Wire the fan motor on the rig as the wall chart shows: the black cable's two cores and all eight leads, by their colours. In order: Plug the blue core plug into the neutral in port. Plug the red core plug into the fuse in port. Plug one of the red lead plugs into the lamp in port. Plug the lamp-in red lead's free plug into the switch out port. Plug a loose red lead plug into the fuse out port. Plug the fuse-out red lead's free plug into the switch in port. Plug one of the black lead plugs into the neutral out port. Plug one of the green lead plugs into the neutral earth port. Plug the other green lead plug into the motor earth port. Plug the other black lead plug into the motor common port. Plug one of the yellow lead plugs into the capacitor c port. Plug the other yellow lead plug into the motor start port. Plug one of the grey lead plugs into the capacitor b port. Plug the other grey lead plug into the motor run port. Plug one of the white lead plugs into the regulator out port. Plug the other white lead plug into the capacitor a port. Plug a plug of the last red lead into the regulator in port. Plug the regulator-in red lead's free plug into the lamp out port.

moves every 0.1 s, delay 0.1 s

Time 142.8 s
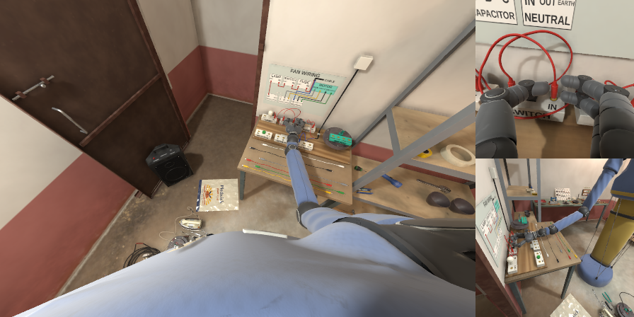C557 R612716479529516595596498471017t500480658i515519660m485521660e578679290

hold
hold
R499498499
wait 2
Rt500504500i500496500m500496500
Rt500505500i500495500
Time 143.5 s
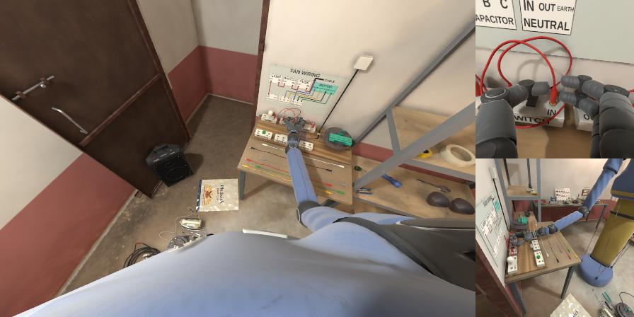C557 R612715479529516595596498471016t500480658i515519660m485519660e578678290

Rm500495500
Rt500503500i500495500m500495500
Rt500498500i500495500m500500501
Rt500498500i500495500m500501500
Ri500495500
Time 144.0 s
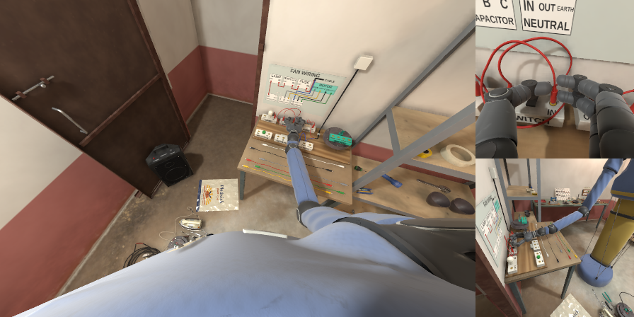C557 R612715479529516595596498471007t500483659i515510660m485515661e578678290

Ri500495500
Ri500495500
Ri500495500
Rt500508496i500495497m500494497
Rt500515492i500491493m500488494
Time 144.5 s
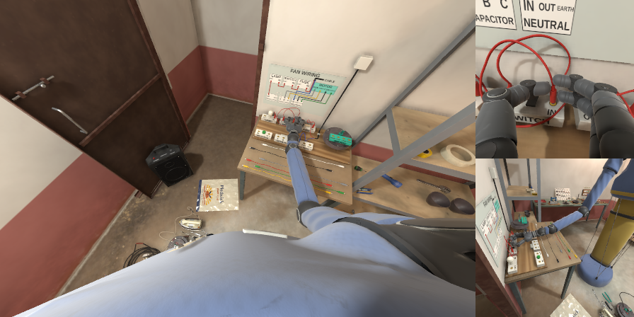C557 R612715479528516595596498471004t500483658i515505660m485515660e578678290

Rt500520488i500487490m500484492
R500499500t500515492i500489493m500488495
R500500500t500510495i500492495m500491496
R500503500t500507497i500494497m500493497
R500507499t500505498i500495498m500494498
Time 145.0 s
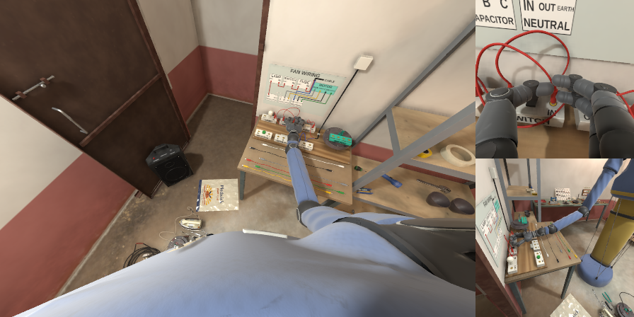C557 R612715480528516595596498471000t500487657i515505660m485513659e578678290

R499511498t500503499i500497498m500496499
R499513498t500502499i500498498m500497499
Ri500497498
Rm500497499
R500502500
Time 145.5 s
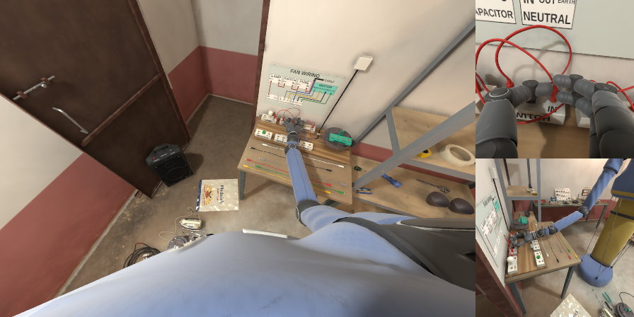C557 R612718480529516595596498471001t500486657i515506660m485513659e578678292

R500497500t500503500
R500496500
hold
hold
hold
